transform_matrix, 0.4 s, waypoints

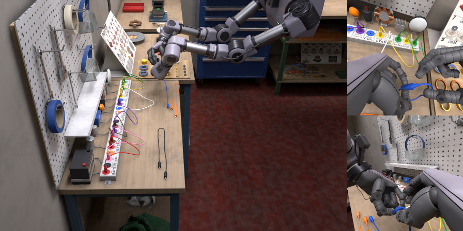R 682 -25 156, -11 75 -65, 88 37 28, 22, tips 15 28 124, 22 66 125, 5 66 125, -11 40 66, -27 38 59. L 674 3 117, -29 -72 -63, -86 -9 50, 1, tips 15 -35 108, 22 -56 109, 5 -45 62, -12 -43 55, -28 -40 51. Base. Camera 853 1713 1000, -12 -82 -56, -99 14 0
right matrix: -0.454 0.885 -0.106 0.682 0.547 0.370 0.750 -0.025 0.703 0.283 -0.653 0.156; gripper: 0.022; thumb: 0.015 0.028 0.124; index: 0.022 0.066 0.125; middle: 0.005 0.066 0.125; ring: -0.011 0.040 0.066; little: -0.027 0.038 0.059
left matrix: 0.420 -0.861 -0.288 0.674 -0.685 -0.092 -0.723 0.003 0.596 0.501 -0.628 0.117; gripper: 0.001; thumb: 0.015 -0.035 0.108; index: 0.022 -0.056 0.109; middle: 0.005 -0.045 0.062; ring: -0.012 -0.043 0.055; little: -0.028 -0.040 0.051
base: 0.000 0.000 0.000

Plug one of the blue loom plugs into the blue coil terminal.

right matrix: -0.453 0.886 -0.096 0.679 0.545 0.360 0.757 -0.009 0.705 0.291 -0.647 0.140; gripper: 0.014; thumb: 0.015 0.032 0.124; index: 0.022 0.061 0.125; middle: 0.005 0.060 0.125; little: -0.027 0.037 0.059
left matrix: 0.417 -0.863 -0.286 0.676 -0.689 -0.095 -0.719 0.004 0.593 0.497 -0.634 0.117; thumb: 0.016 -0.041 0.105; index: 0.022 -0.052 0.106; middle: 0.005 -0.046 0.062; little: -0.027 -0.039 0.051
